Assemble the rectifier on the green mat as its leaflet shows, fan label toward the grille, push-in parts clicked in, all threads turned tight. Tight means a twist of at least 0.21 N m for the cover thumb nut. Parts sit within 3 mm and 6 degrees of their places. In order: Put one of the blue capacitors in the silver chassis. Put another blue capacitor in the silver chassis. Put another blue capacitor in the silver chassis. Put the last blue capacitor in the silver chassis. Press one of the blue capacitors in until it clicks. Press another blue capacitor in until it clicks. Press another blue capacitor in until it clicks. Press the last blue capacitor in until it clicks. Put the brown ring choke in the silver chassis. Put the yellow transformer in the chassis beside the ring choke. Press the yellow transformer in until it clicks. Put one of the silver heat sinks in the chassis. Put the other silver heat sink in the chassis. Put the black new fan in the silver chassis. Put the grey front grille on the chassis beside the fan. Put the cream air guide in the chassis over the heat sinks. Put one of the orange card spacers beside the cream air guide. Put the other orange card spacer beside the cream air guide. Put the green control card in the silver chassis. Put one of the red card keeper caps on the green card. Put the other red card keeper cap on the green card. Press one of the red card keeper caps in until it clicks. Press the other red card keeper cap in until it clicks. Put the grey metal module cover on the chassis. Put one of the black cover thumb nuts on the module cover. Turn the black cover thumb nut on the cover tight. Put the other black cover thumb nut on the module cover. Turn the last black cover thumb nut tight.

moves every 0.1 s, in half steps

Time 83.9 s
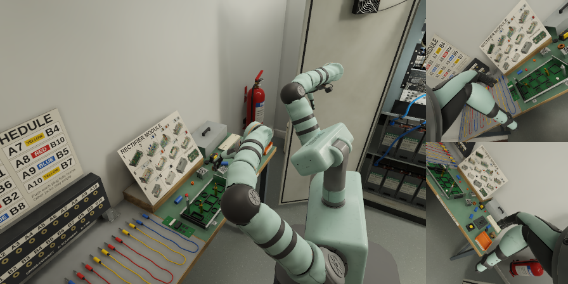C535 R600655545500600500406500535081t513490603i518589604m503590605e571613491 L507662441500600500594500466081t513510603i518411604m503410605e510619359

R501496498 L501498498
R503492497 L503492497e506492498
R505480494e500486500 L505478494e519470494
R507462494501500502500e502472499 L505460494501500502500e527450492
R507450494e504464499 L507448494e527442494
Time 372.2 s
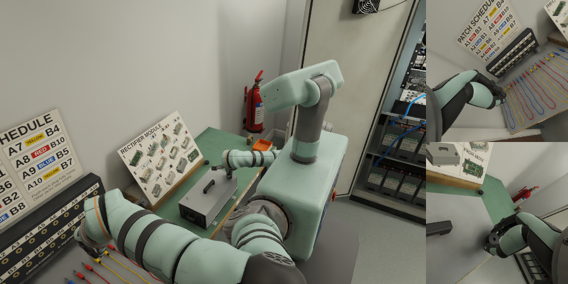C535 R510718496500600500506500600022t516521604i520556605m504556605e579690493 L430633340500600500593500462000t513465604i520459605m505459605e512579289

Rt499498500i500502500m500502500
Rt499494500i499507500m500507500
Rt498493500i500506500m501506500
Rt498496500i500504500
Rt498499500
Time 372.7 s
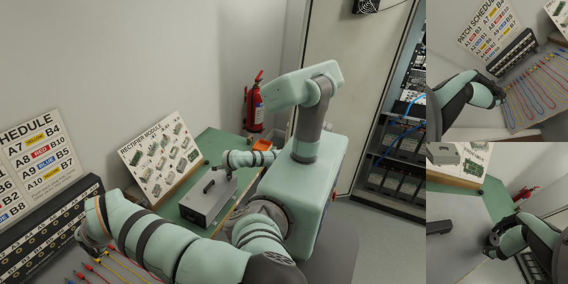C535 R510719496500600500506500600035t514515604i520563605m505562605e579690493 L430633340500600500593500462000t513465604i520459605m505459605e512579289

R502496499500492500500e505492509
R502498499500468500500e518458549
R501498502501442502500
R501496502501416502500
R501496502498400501500
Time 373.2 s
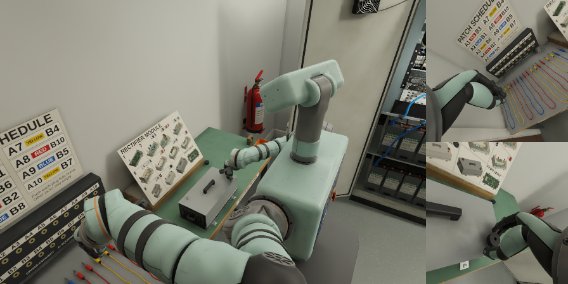C535 R509719496500600501466499594035t513515604i520563605m505563605e585675507 L430633340500600500593500462000t513465604i520459605m505459605e512579289

R502496501498394501500
R502496499498392501500
R501496498498392501500
R501496498498394501500
R500496500498398501500e493408527
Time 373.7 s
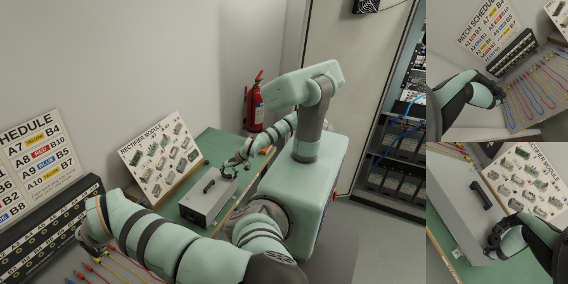C535 R510719495501600500405501531035t513515604i520563605m505563605e596649519 L431633340500600500593500462000t513465604i520459605m505459605e512579289

R501496502498406501500
R501494502498420501500
R499494504498432501500
R498496507500438500500e462476507
R499496502500428500500
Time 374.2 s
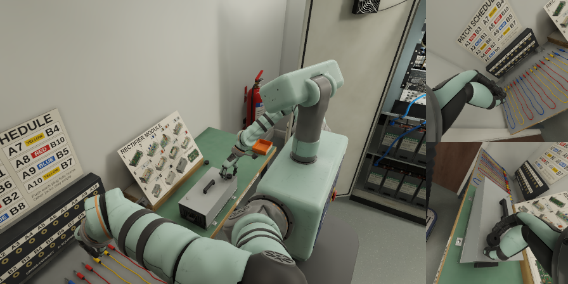C535 R510719496501600501413501450035t513515604i520563605m505563605e586633523 L430633340500600500593500462000t513465604i520459605m505459605e512579289

R501496498498410501500
R499494498498396501500
R499494498498394501500
R498496499500394500500
R498498499502394499500
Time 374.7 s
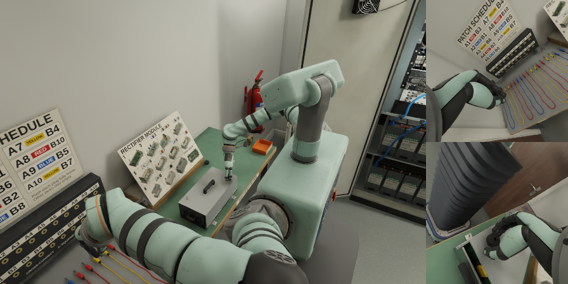C535 R510719496499600500489500401035t513515604i520563605m505563605e574642522 L431633341500600500593500462000t513465604i520459605m505459605e512579289

R499496498501394498500e413508488
R501496498501394498500
R502498499504394499500
R502498499504392499500
R502496499502392499500
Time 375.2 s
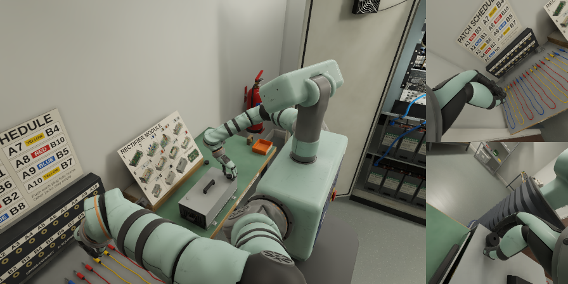C535 R509719496500600500579500438035t513515604i520563605m505563605e554644518 L430633340500600500593500462000t513465604i520459605m505459605e512579289

R502498499502394499500
R500498500504404501500e465494487
R500498500504420501500
R502496501502448499500
R502496501500478500500
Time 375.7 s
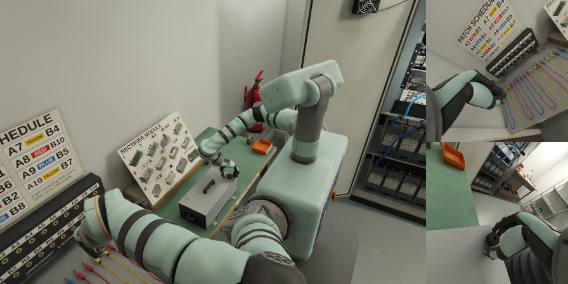C535 R509718496500600500599500513035t513515604i520563605m505563605e546644515 L430633340500600500593500462000t513465604i520459605m505459605e512579289

hold
hold
R504498499
Rt500505500i500495500m500495500
hold
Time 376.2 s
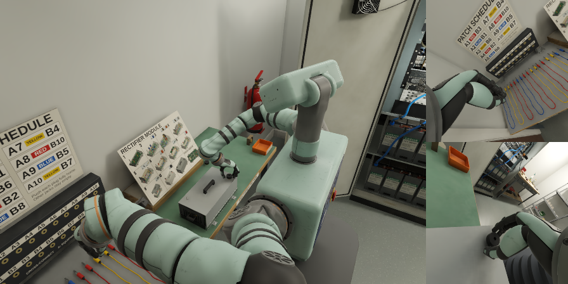C535 R509718496499600500599501515031t513518604i520561605m505560605e546644515 L430633340500600500593500462000t513465604i520459605m505459605e512579289

R502498499t500505500i500495500m500495500
Rt500504500i500495500m500495500
Rt500504500i500497500m500497500
Rt500504500i500501500m501500500
Rt500503499i500497499m500497499
Rt501514496i499491498m500492497
Rt502523492i498486496m499486495
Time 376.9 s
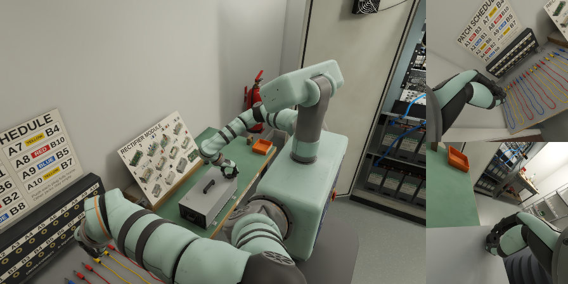C535 R509719496499600500599500515020t513524604i520557605m505556605e546644515 L430633340500600500593500462000t513465604i520459605m505459605e512579289

Rt503525490i498485495m499485494
R502496499500514500500t503526490i498485495
R502496499500540500500i498485495
R502496501500570500500
R502496501500594500500
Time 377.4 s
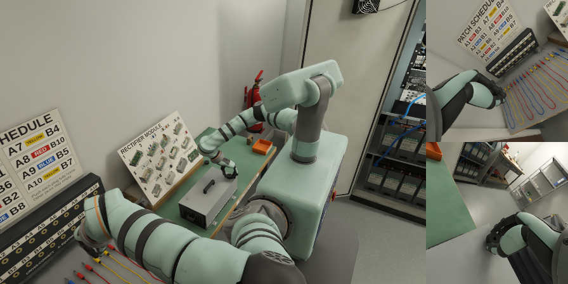C535 R509719496500600500597500476019t513524604i520556605m504555605e547643516 L430633340500600500593500462000t513465604i520459605m505459605e512579289

R502498499501604502500
R502498499501608502500
R502496501498610501500e560492520
R502496501498608501500
R504498499500608500500
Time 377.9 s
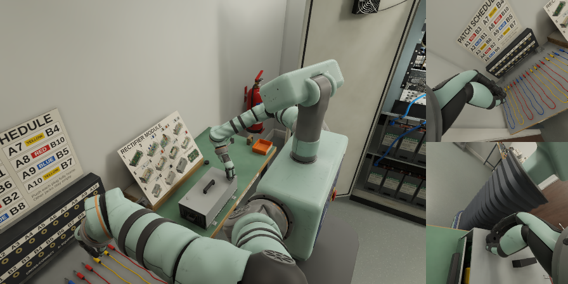C535 R509719496501600501529501404019t513524604i520556605m504554605e561642521 L430633341500600500593500462000t513465604i520459605m505459605e512579289

R504498499500608500500
R504498499501608502500e584480511
R504498499501608502500
R504498499499604502500
R504498499501594502500
